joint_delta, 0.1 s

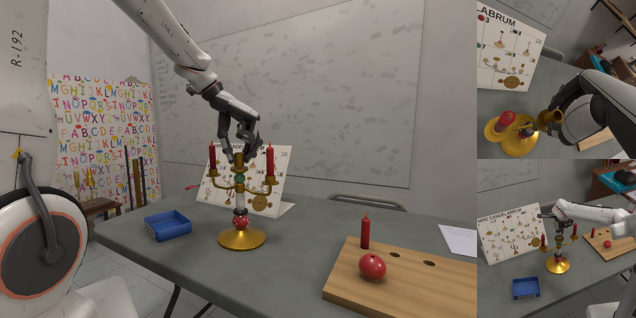R joints -40 3 105 -54 65 52, 544 279 268, -2 -2 -100, 97 -23 -1, 21, tips 21 44 177, 34 86 178, 8 86 178, -14 60 80, -31 60 72. Torso joints 419. Base. Camera 127 -311 378, 57 81 -16, 82 -58 -3

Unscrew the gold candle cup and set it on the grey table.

R543457550625350328485t501515496i499495498m500496498r500500500l501500500 B500500500
